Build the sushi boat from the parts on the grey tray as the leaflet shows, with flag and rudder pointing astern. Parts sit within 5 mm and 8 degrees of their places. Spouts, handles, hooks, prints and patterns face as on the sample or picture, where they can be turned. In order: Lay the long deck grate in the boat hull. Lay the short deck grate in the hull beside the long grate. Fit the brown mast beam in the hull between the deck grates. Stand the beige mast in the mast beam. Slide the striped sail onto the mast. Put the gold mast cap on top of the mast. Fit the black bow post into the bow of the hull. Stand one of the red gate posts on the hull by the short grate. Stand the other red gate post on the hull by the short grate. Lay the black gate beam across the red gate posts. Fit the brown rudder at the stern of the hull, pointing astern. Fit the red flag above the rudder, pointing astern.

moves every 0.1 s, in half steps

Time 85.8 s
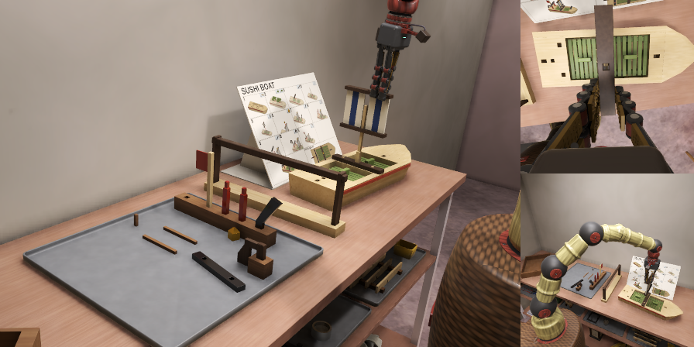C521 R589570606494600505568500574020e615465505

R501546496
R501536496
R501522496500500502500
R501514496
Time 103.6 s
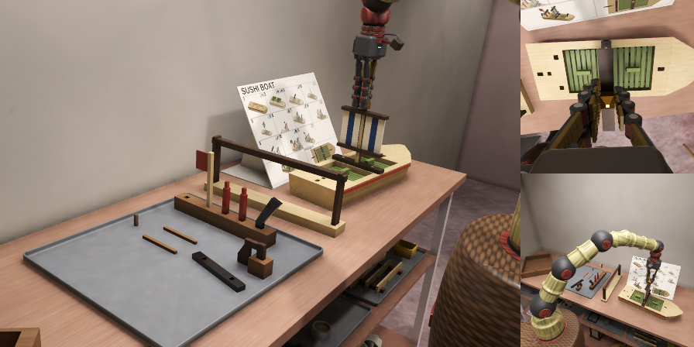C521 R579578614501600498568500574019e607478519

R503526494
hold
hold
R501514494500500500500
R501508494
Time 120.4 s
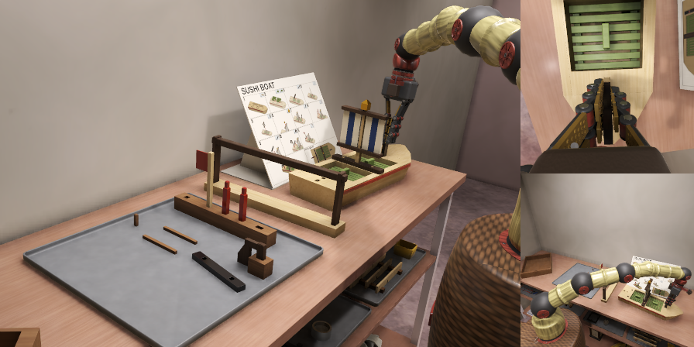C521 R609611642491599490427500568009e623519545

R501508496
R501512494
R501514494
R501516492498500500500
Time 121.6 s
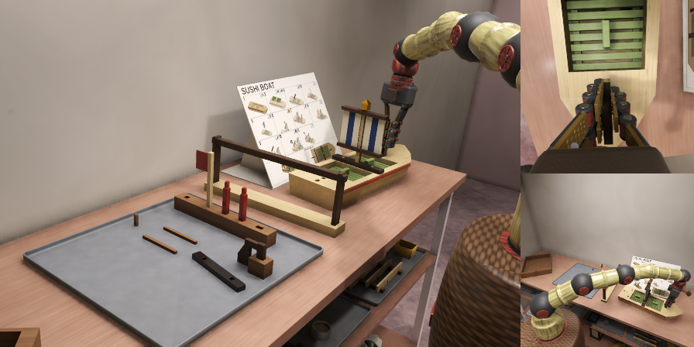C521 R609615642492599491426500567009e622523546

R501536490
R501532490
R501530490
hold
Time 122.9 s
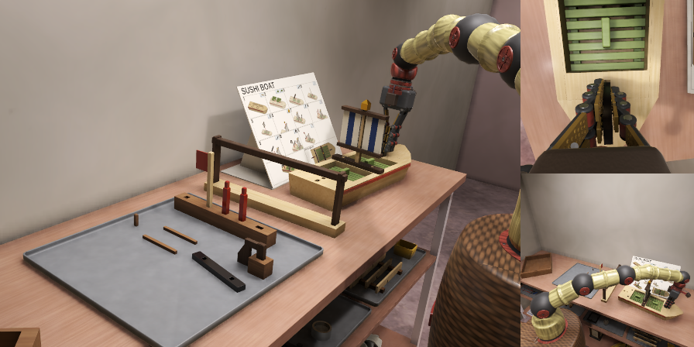C521 R609618642492599490426501567009e622524546

hold
hold
R501494496500500500515
hold
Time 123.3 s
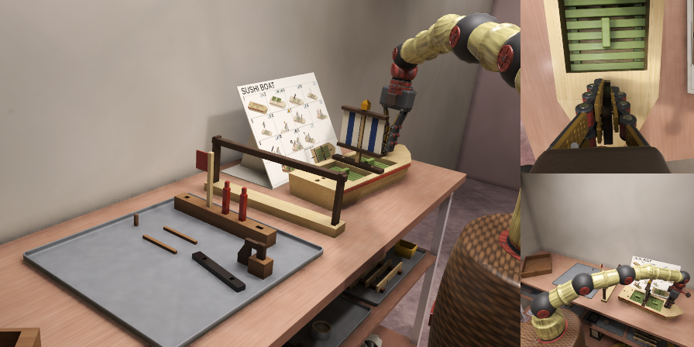C521 R609618642492599490426501567009e622523546

hold
R501494496502500500500
hold
hold
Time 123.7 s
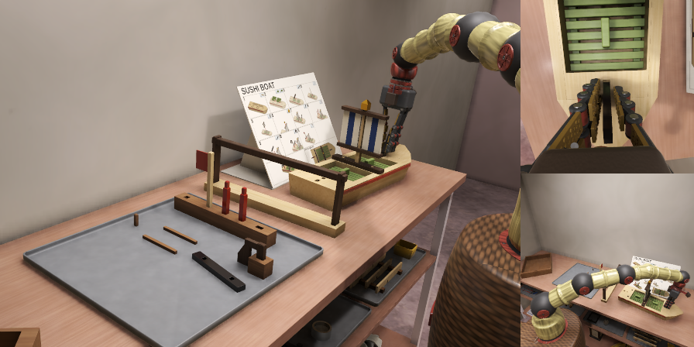C521 R609617642492599491426500567023e622522546

hold
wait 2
R503496494
hold
hold
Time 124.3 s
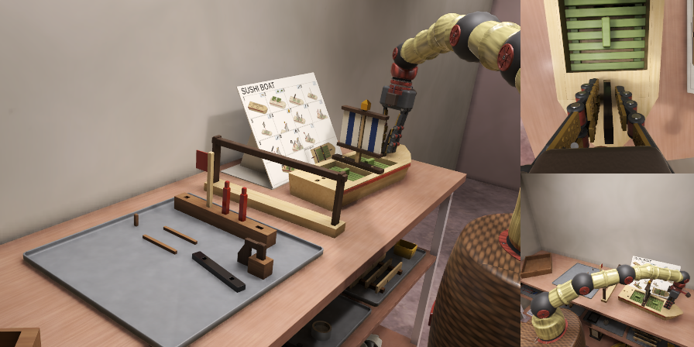C521 R609618642492599491426500567024e622522546

hold
R501476496
R501452496
R501416496
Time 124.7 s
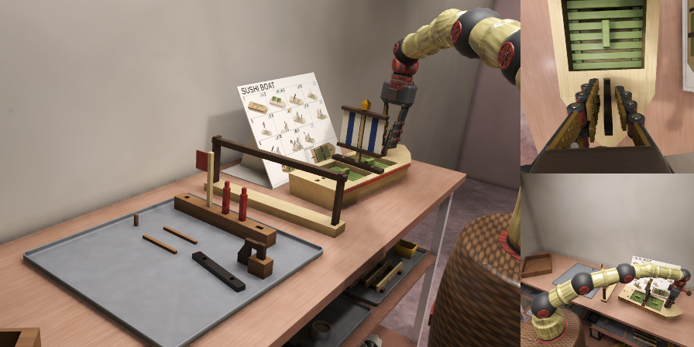C521 R609612642492599491426500567024e622520545

R501394494
R497378491
R494378487
R481382477
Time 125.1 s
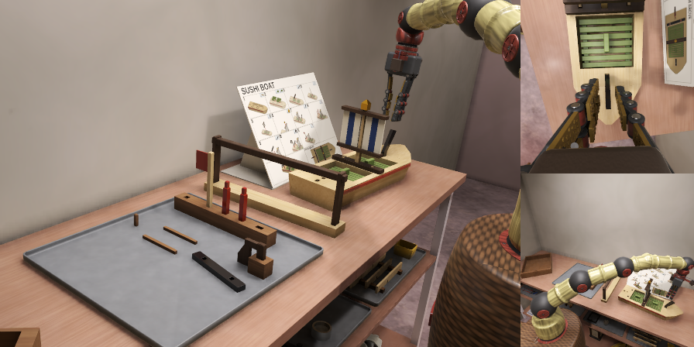C521 R608589641492599492426500567024e622510543

R471388465498500502500
R455400451
R443412439495498503500
R428432426
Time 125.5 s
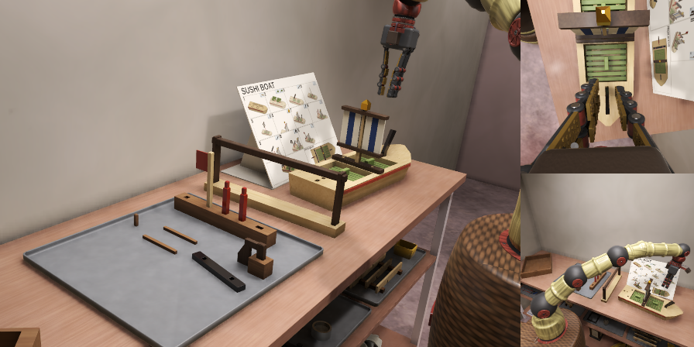C521 R600572633491599490426500567024e619495535

R423446422495498503500
R419462417495498503500
R418474415495498503500
R416486414495498503500
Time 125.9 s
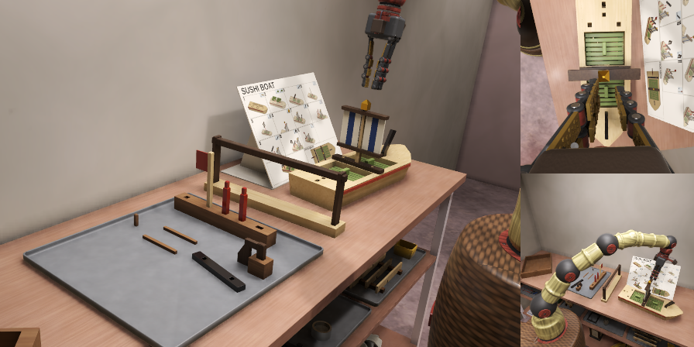C521 R582564615489599487425500566024e613481523

R414492414495498503503
R416498414
R416502414495498503500
R416506412
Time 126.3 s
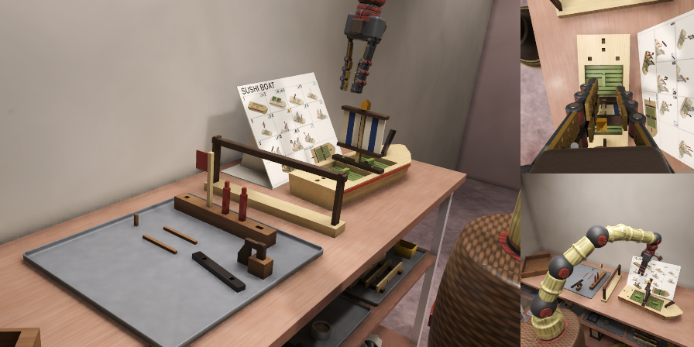C521 R564565599488598485424500565027e607472513

R416510414495498503500
R416512414495498503500
R416514414495498503500
R416516414495498503500
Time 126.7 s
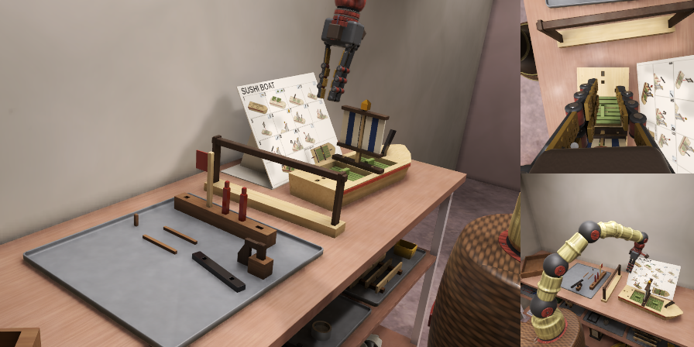C521 R547568582486598483423501564027e601468504

R416516414497498504500
R418516415497498504500
R418516415497500504500
R418518417495498503500
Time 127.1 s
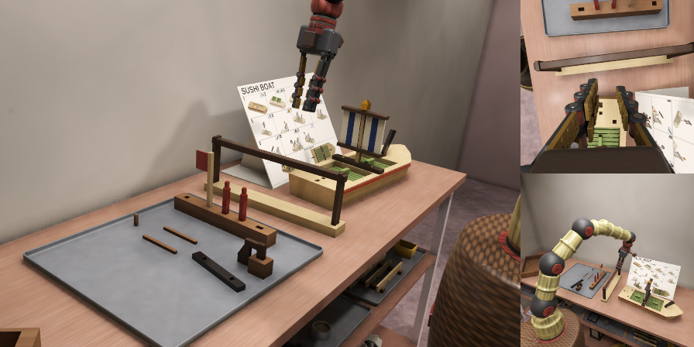C521 R531572565485597481423501564027e595465497

R416522416495498503500
R416526416495498505500
R418526417
R419530417495498503500
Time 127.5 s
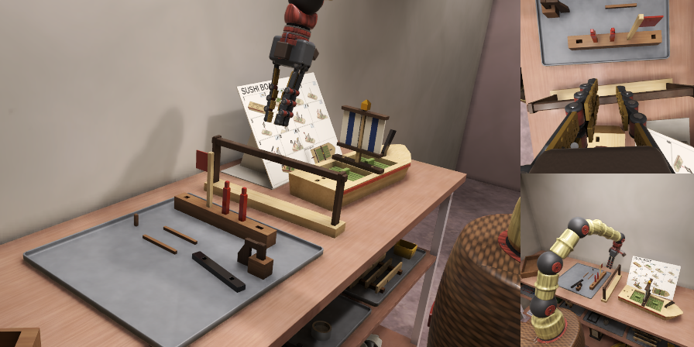C521 R514578549484596478422501563027e588466492

R421534417495498503500
R421542421
R425548424497500504500
R434556431497500504500
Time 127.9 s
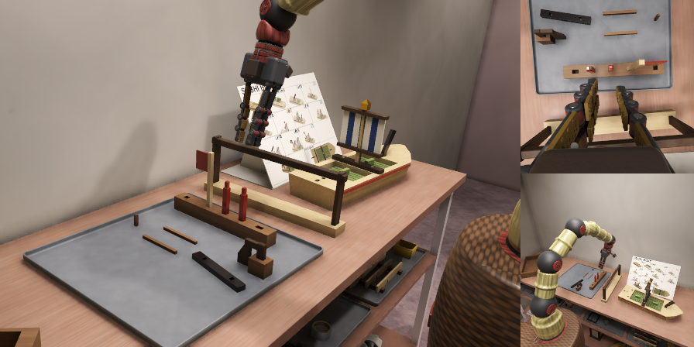C521 R498588534483596476421501562027e579469488

R446558443
R463554462
R479546479
R493532491500500502500
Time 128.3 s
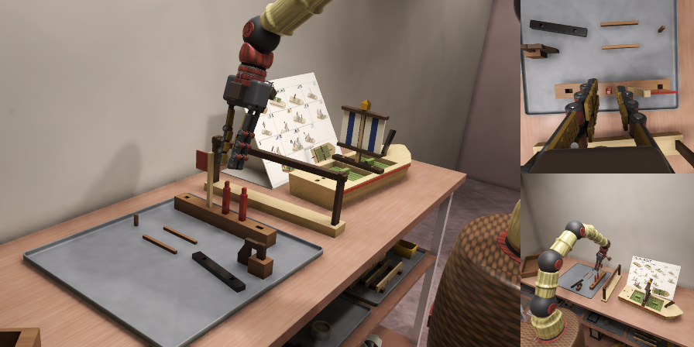C521 R491598527482595476421501562027e572474487

R500522498
R502510498
hold
hold
hold
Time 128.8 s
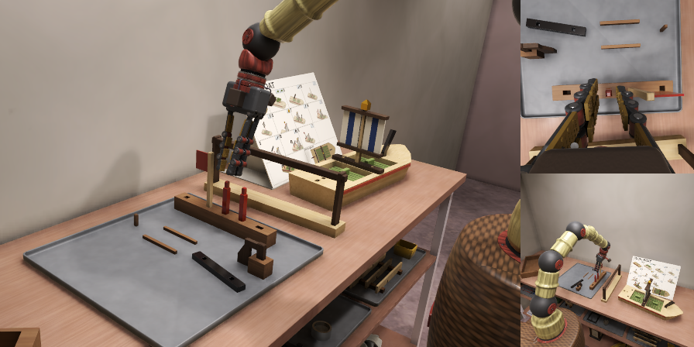C521 R491601526482595475421501562027e571476488

hold
R502496500
R503496505
hold
hold
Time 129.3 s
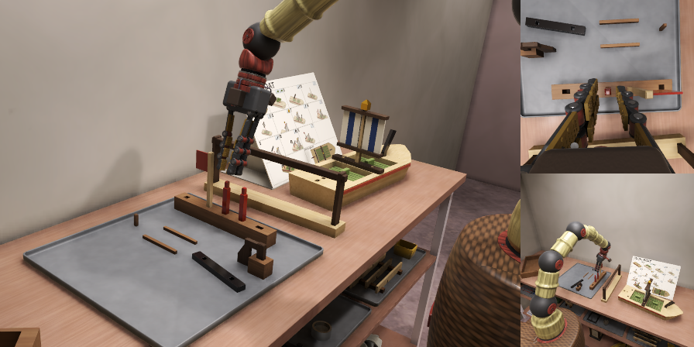C521 R491601527482595475421501562027e571476488

hold
R502514498500498500500
R502534498
R502552498500498502500
R500554500
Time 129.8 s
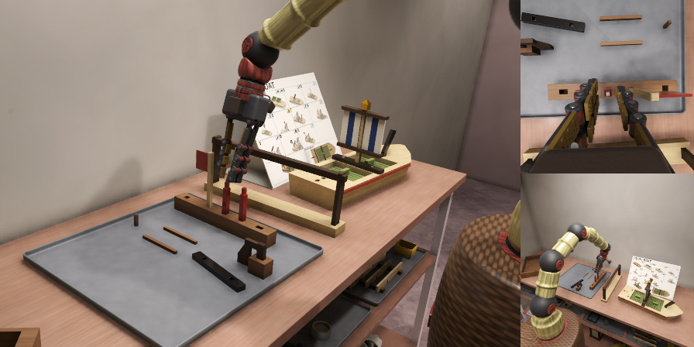C521 R491607527482595475421501561027e569479490

R502548498
R502538500
R502526498
R502518498
